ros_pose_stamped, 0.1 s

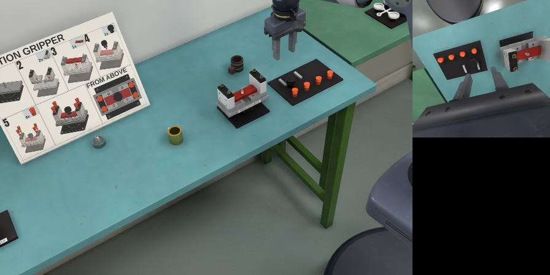R 578 49 160, -1 0 -100, 11 99 0, 46. Base. Camera -203 880 1030, 57 -38 -73, -63 -77 -9
pose: {position: {x: 0.5776, y: 0.0486, z: 0.1598}, orientation: {x: -0.054, y: -0.999, z: -0.001, w: 0.004}}
gripper: {position: 0.0456}
base: {forward: 0.0000, left: 0.0000, turn_left: 0.000}

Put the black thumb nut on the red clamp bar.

pose: {position: {x: 0.5756, y: 0.0353, z: 0.1563}, orientation: {x: 0.025, y: -1.000, z: -0.002, w: 0.001}}
base: {forward: 0.0000, left: -0.0001, turn_left: 0.000}
